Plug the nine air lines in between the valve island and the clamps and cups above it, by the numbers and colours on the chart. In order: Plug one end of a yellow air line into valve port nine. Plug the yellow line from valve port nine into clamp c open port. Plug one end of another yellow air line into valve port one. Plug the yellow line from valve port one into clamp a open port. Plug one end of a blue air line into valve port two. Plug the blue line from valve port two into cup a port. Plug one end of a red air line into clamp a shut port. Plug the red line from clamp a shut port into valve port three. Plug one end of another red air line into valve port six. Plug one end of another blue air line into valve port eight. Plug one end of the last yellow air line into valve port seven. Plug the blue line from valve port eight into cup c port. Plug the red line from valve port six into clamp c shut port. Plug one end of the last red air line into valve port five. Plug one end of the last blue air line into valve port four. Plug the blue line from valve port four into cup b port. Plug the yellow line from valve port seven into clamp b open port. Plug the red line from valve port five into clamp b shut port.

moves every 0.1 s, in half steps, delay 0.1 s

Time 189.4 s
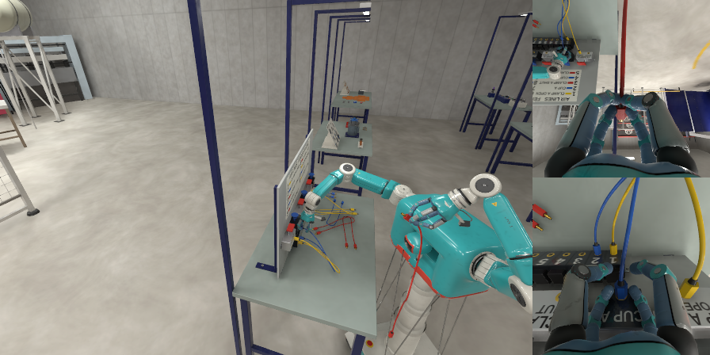C529 R554759555485599505410488457036t500475624i525500623m500525623r475500623e617688596 L622640422435573521528548417011t500508620i508500621m500483623r484500623e677652363

hold
hold
hold
hold
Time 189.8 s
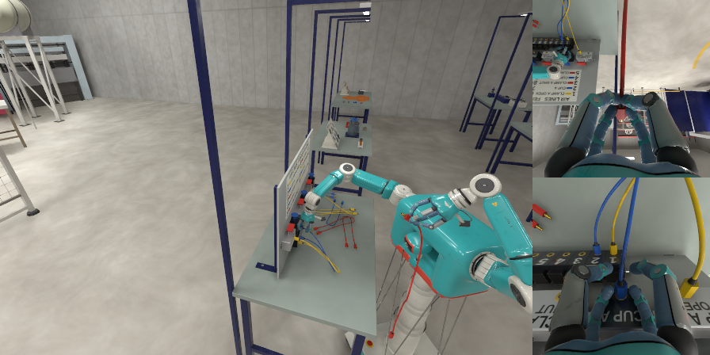C529 R554759555485599505410488457037t500475624i525500623m500525624r475500623e617688596 L622640422435573521528548417011t500508620i508500621m500483623r484500623e677652363

hold
hold
hold
Rm500500499
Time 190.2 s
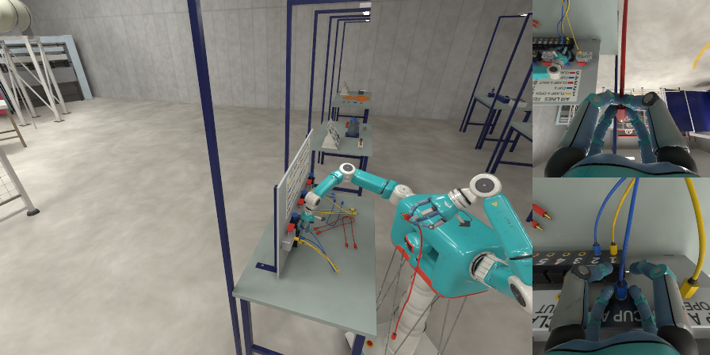C529 R554759555485599505410488457037t500475624i525500623m500525624r475500623e617688596 L622640422435573521528548417011t500508620i508500621m500483623r484500623e677652363

hold
Rm500500499
hold
hold
